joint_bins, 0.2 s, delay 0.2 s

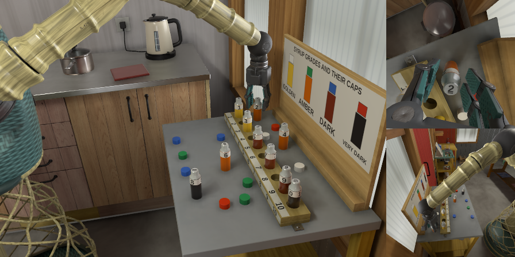R joints 121 2 -6 68 5 -54 -37, 936 -287 931, -1 0 -100, 49 -87 -1, 50. Torso joints 636. Base. Camera 126 -1179 1497, 44 76 -49, 84 -53 -7

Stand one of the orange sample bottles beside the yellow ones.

128 128 128 128 128 128 128 50 128 128 128 128
